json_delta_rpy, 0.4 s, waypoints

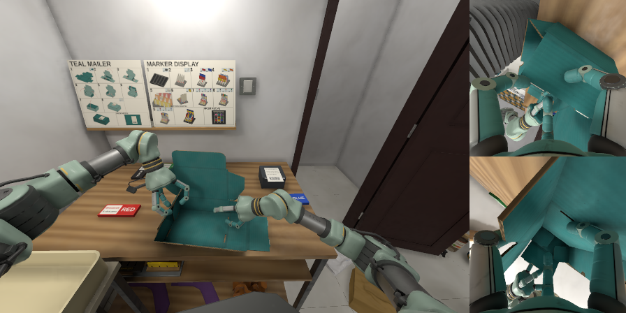R 545 -67 49, 49 69 -53, -86 47 -19, 69, tips 0 -43 146, 37 21 146, -37 22 146. L 526 110 129, -33 -25 -91, 71 57 -41, 52, tips 0 37 133, 24 -24 133, -28 -16 133. Base. Head -12 30. Camera 111 -18 559, 84 -18 -50, -21 -98 0

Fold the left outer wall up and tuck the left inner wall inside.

{"right": {"position": {"x": -1.2, "y": 0.1, "z": -15.3}, "rotation": {"roll": 0.3, "pitch": 0.1, "yaw": 0.0}, "grip": 0.61, "thumb": {"thumb_x": 0.0, "thumb_y": 3.4, "thumb_z": -0.3}, "index": {"index_x": 27.9, "index_y": 8.9, "index_z": -2.0}, "middle": {"middle_x": -0.3, "middle_y": 0.3, "middle_z": 0.0}}, "left": {"position": {"x": -4.5, "y": -17.6, "z": -5.2}, "rotation": {"roll": -1.5, "pitch": 1.0, "yaw": -1.1}, "grip": 0.33, "thumb": {"thumb_x": 0.0, "thumb_y": -7.1, "thumb_z": 1.6}, "index": {"index_x": 4.3, "index_y": 8.9, "index_z": -1.5}, "middle": {"middle_x": -0.8, "middle_y": 0.0, "middle_z": 0.1}}, "base": {"forward": 0.1, "left": 0.0, "turn_left": 0.0}}
